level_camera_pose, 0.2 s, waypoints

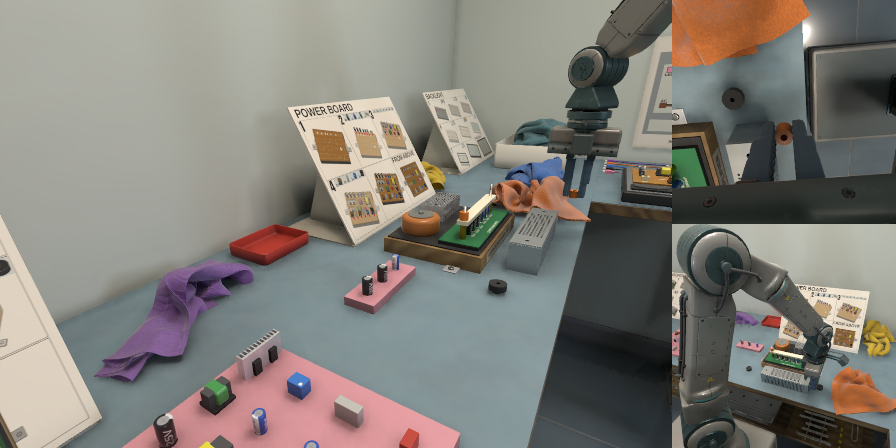R 462 216 726, 0 100 0, 82 0 -58, 14. Base. Camera 1105, -1 35 94, 100 4 0
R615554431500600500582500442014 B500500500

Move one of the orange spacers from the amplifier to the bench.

R616565431500600500582500442009
